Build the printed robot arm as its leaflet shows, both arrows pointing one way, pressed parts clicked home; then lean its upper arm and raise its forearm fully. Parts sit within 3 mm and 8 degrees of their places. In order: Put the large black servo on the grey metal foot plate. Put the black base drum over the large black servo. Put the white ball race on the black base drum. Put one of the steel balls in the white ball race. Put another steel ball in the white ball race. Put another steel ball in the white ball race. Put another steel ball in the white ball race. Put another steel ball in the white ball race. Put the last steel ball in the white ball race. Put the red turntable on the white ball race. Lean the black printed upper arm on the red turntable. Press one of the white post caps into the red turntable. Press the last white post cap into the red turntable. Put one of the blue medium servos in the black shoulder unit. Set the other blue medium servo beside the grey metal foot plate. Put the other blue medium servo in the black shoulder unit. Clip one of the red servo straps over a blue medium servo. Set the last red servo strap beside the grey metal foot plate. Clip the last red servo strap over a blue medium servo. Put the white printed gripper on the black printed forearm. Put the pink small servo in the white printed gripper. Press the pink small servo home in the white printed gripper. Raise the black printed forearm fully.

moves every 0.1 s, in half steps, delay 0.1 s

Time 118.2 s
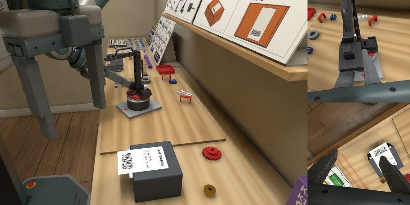C528 R470551327500600500550500587097e429501255 L477579431565561545556501417017e467481453

L516516512
L508508509
hold
hold
hold
L497504503499500498500
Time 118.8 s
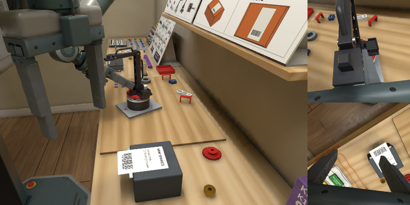C528 R470551327500600500550500587097e428501255 L480581433565561545556501417017e468482456

L497510503
L497516503
L497518503
L497518503
L498516501498500501500
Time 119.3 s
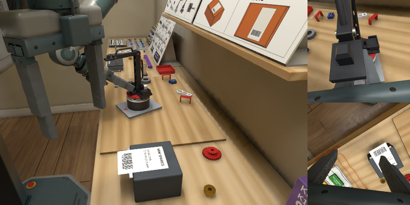C528 R470551327500600500550500587097e429501255 L480584433566561544556500417017e469484455

hold
hold
L497500503
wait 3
L498504501498498501500
L500508503
